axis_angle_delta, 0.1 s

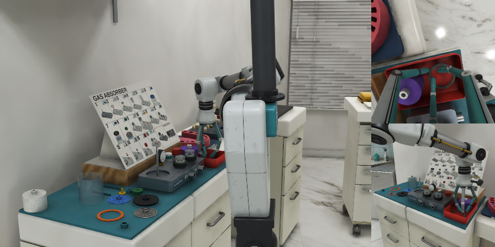R 257 -849 38, -1 -6 -100, -52 85 -5, 25, tips 0 -19 199, 16 10 200, -16 10 200. Base. Camera -52 1100 665, 19 -95 -24, -98 -20 -1

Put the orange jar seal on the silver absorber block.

position: 0.5 1.3 4.0; rotation: 0.21 0.06 0.98 2.6; gripper: 2.8; thumb: 0.0 -0.3 0.0; index: 0.3 0.1 0.0; middle: -0.2 0.1 0.0
base: 0.0 0.0 0.0
